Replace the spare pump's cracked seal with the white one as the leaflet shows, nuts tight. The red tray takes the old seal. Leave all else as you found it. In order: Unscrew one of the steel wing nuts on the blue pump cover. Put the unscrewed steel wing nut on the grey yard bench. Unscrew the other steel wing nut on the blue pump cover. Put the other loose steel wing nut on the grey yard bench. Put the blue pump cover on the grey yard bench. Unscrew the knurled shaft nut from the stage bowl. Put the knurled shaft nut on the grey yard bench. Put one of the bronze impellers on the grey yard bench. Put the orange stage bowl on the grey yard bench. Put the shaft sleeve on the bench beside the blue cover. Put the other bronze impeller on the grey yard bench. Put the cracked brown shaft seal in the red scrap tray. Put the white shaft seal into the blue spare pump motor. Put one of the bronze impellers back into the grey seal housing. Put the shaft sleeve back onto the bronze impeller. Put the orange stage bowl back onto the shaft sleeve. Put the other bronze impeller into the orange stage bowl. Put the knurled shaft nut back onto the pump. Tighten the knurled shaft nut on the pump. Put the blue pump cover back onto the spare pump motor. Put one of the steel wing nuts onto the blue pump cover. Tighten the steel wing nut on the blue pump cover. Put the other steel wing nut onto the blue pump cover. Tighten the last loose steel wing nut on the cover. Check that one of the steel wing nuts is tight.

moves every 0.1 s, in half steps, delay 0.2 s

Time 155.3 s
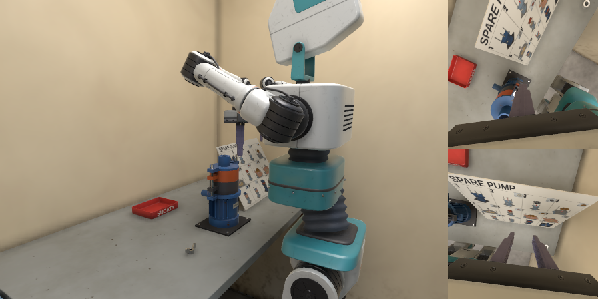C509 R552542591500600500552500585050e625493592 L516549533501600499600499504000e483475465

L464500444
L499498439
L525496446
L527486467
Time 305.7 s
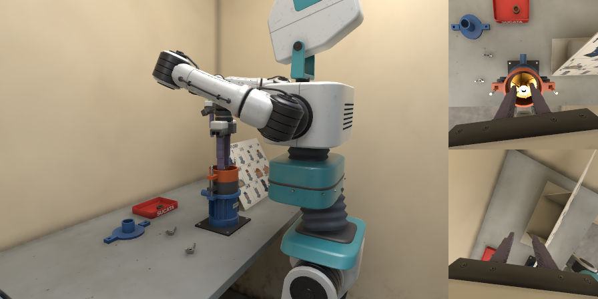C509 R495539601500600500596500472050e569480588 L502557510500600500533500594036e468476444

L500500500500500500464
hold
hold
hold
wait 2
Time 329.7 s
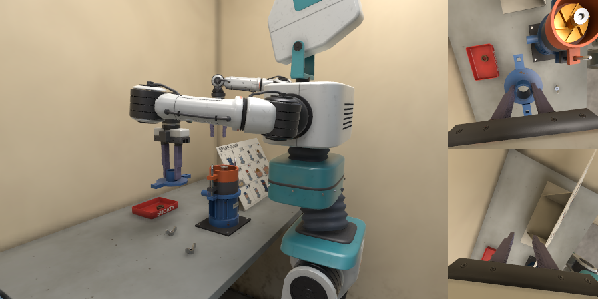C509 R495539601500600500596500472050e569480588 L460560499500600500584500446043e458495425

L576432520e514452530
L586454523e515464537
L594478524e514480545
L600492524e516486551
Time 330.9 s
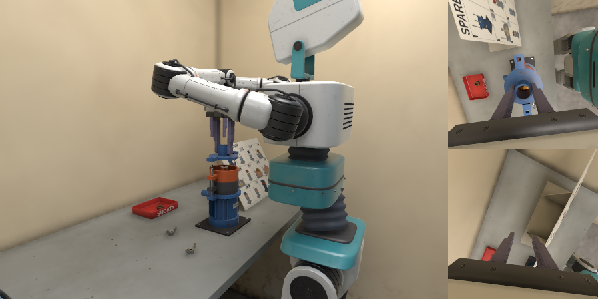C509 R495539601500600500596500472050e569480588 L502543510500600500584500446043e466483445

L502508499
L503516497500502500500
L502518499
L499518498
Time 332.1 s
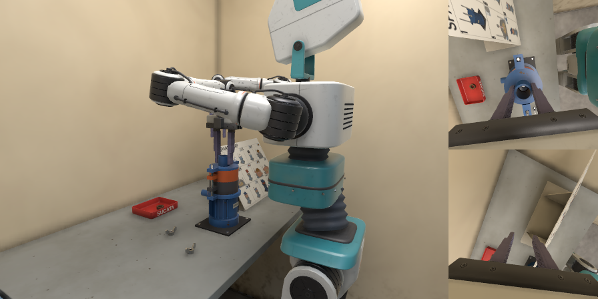C509 R495539601500600500596500472050e569480588 L503553510500600500584500445043e464488445

L500502500500500500522
hold
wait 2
L500500500
hold
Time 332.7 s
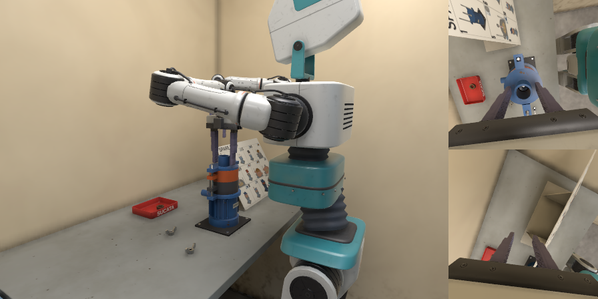C509 R495539601500600500596500472050e569480588 L502553510500600500584500445065e464488445

L500488500
L500464500
L499440498
L496426498
L481436490500500500474
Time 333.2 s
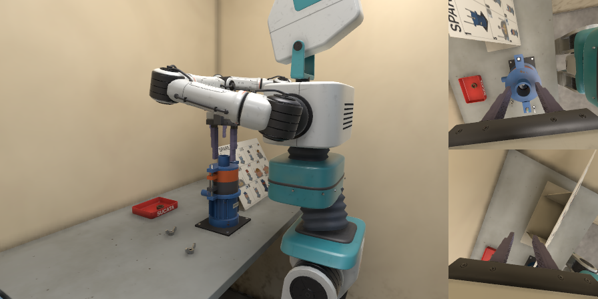C509 R495539601500600500596500472050e569480588 L502546510500600500584500445065e465485444

L459462479
L437488467
L419508458
L415528456
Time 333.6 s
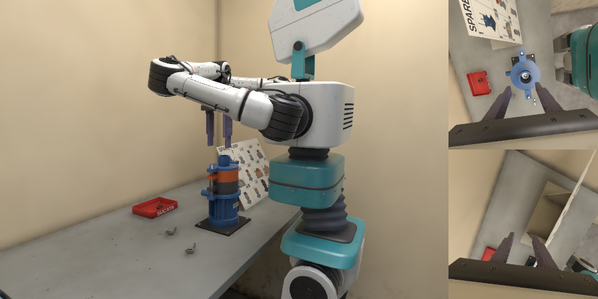C509 R495539601500600500596500472050e569480588 L494536505500600501584500445051e464482437

L419544458e482528437
L430560462
L441574468498498501500
L450586474
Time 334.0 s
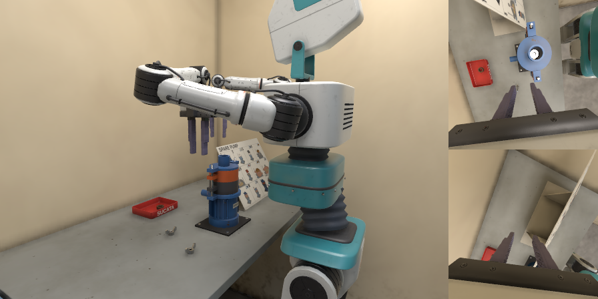C509 R495539601500600500596500472050e569480588 L477546496501600501584500445039e459489423

L461592480
L466594484
L469596484
L470598486
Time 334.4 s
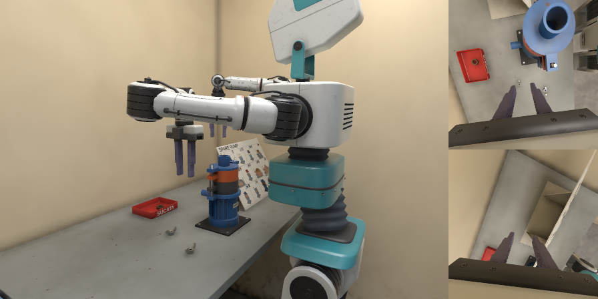C509 R495539601500600500596500472050e569480588 L467565491500600500584500446039e458499417

L472598484
L472596484e501536489
L470594486
L474582487
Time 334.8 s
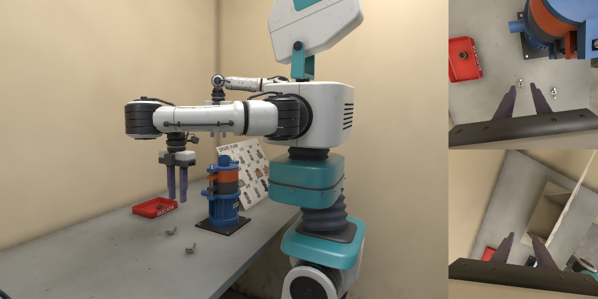C509 R495539601500600500596500472050e569480588 L461587488500600500584499446039e457509414

L481562490
L488538494
L496516498
hold
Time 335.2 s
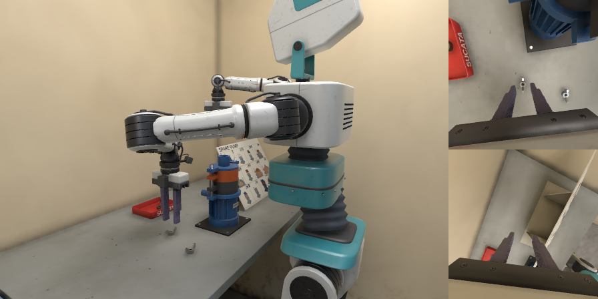C509 R495539601500600500596500472050e569480588 L457601485500600500584499446039e458515413

hold
hold
L500506500500504500500
L498516501500510500500
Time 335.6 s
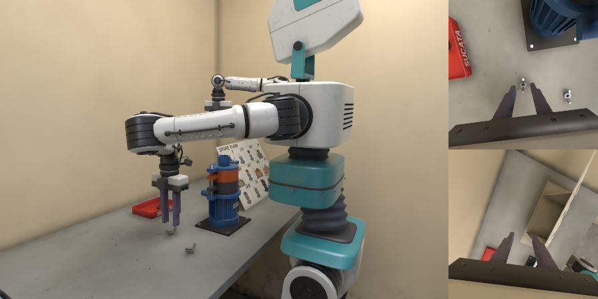C509 R495539601500600500596500472050e569480588 L457602485500600500584500446039e458515413

L498526501500514500500
L500532500500516500500
L500528500500516500500
L498518501501512502500
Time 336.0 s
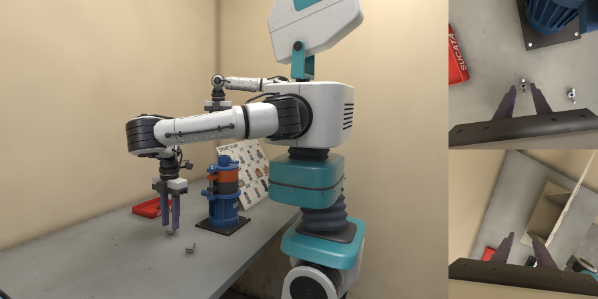C509 R495539601500600500596500472050e569480588 L456607486500600500579500438039e458518414

L501512502
L503510500500502500460
L500506500
hold
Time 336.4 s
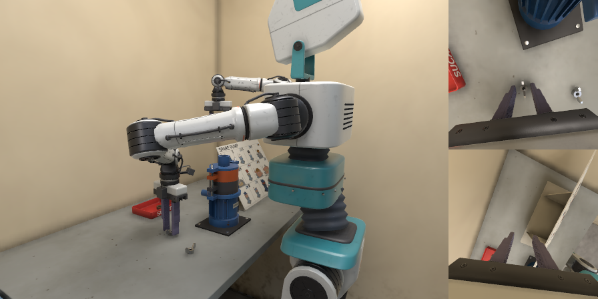C509 R495539601500600500596500472050e569480588 L457610486500600500575500434039e459519414

hold
L500502500
hold
hold
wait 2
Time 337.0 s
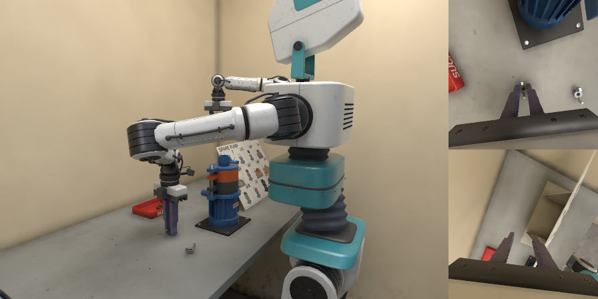C509 R495539601500600500596500472050e569480588 L456610486500600500575500434019e459519414

L505478503500496500500
L511450507500492500500
L516420513500488500500
L523402515499486498500
L524394517499486498500e495446507
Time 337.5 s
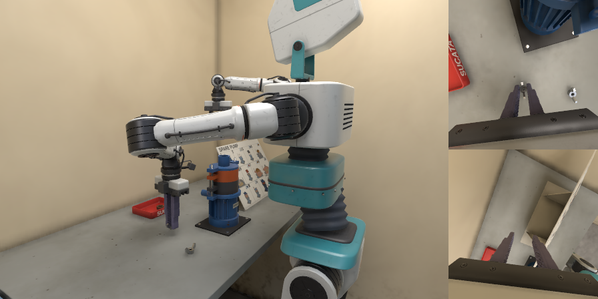C509 R495539601500600500596500472050e569480588 L459597488499600500579501439019e458515414

L524394517500486500500
L524394517500486500500
L524394517499486498500
L524394517499484498500
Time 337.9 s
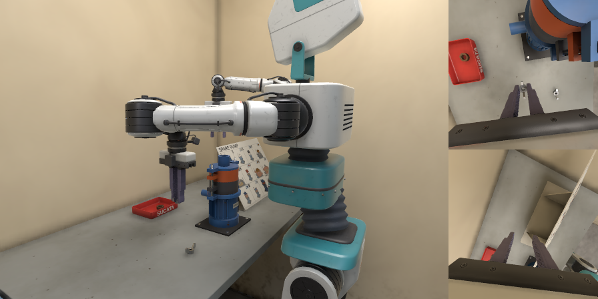C509 R495539601500600500596500472050e569480588 L464577491499600501585501447019e457504416

L525394518499484498500
L529396520499484498500
L537402526500484500500
L553418539500484500500
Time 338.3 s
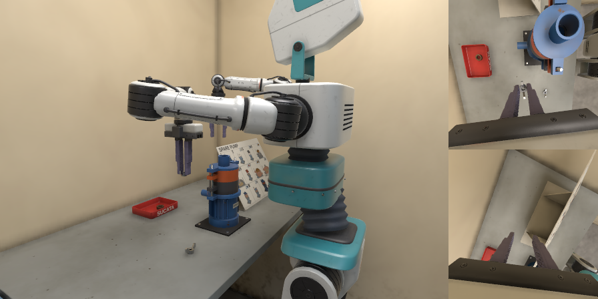C509 R495539601500600500596500472050e569480588 L470551496500600500591500459019e458493421

L567436551500484500500
L581460558500484500500e523460572
L586480561500484500500e528464575
L587496563500484500500e532478580
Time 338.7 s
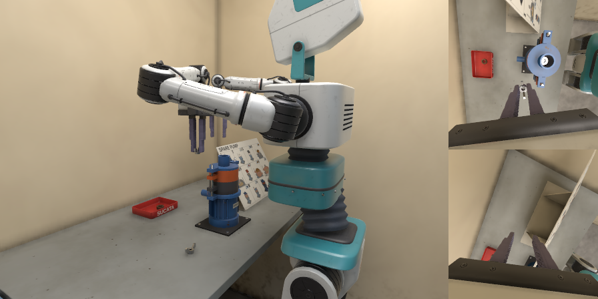C509 R495539601500600500596500472050e569480588 L484539505500600500595500469019e462484434

L589504564502484499500
L586516564502484499500
L581528558502486499500
L562532545502490499500
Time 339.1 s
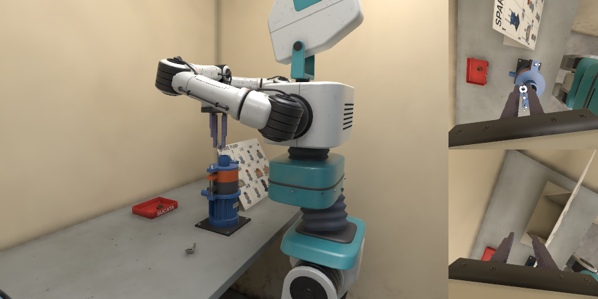C509 R495539601500600500596500472050e569480588 L503540519500600499598500481019e470480452

L540528530503492500500
L519516513
hold
hold
